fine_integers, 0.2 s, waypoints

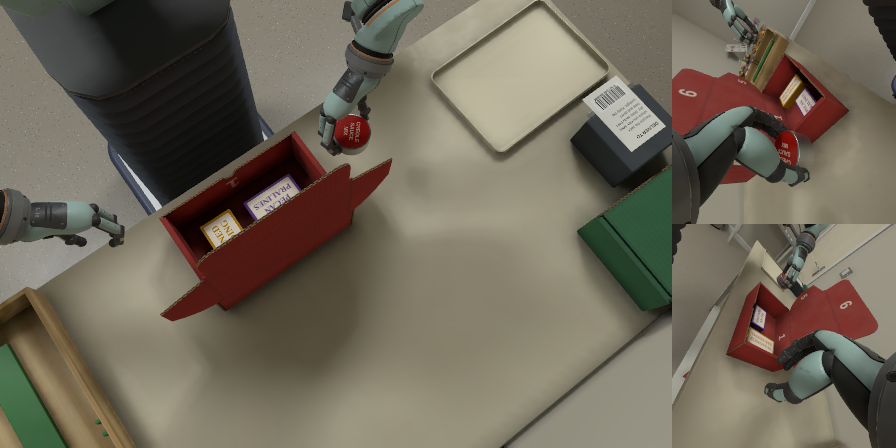R 384 -225 171, 14 -1 -99, 46 88 6, 30, tips 12 18 104, 17 61 105, 3 61 105. L 444 155 130, 24 4 -97, -16 99 0, 52, tips 13 -6 105, 18 -70 106, 3 -71 106. Base. Camera 747 -100 966, -23 18 -96, 59 80 1
38389,-22549,17075,7248,29109,448,3049,1215,1785,10414,1747,6099,10540,341,6089,10524,44364,15495,12961,-2265,28834,318,5192,1280,-606,10479,1814,-6987,10568,306,-7128,10562,0,0,0

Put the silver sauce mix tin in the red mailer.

38378,-22550,17078,7244,29103,468,3117,1227,1760,10416,1776,6178,10541,338,6123,10528,46668,1731,12416,131,28896,-70,3696,1289,-1576,10463,1783,-6392,10548,321,-6714,10523,21,1,0
